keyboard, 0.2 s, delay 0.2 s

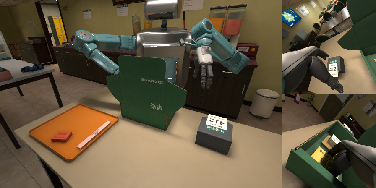R -15 435 679, 0 100 0, 89 0 -46, 50, tips 15 12 125, 21 77 125, 4 77 125. L 252 221 564, 0 100 0, 2 0 100, 96, tips 15 12 123, 21 -106 124, 4 -106 125. Base. Camera 458, -1 45 89, 100 3 0

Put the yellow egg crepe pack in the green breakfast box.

R> d5 r22 s5 q1 z16 thumb 0 -4 0 index 0 8 0 middle 0 8 0
